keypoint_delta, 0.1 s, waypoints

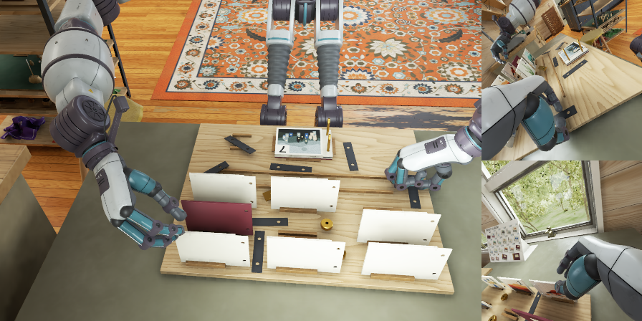R -154 629 490, 76 64 -8, -11 1 -99, 16, tips 21 40 153, 30 76 154, 6 76 154. L 346 759 663, 0 100 -1, 99 0 -10, 5, tips 24 -39 133, 27 -75 135, 9 -54 84. Base. Camera 772, -4 70 71, 100 5 0

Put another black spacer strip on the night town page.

R500500500500500495501500504t500500500i500500500m500499500 L500491499494501503504501502t501491497i501509496m500500495 B501500500
